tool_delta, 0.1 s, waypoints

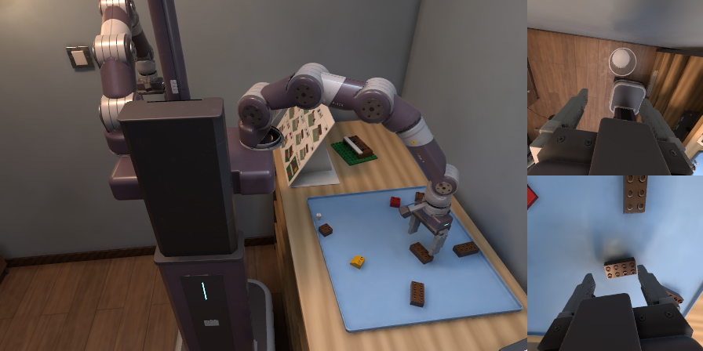R 432 827 734, -1 100 0, 38 1 -93, 78. L -452 689 1331, 0 100 0, 100 0 3, 94. Base. Camera 886, -2 62 79, 100 4 0

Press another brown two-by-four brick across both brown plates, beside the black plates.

R498511508499500500500 L500500500 B501500500
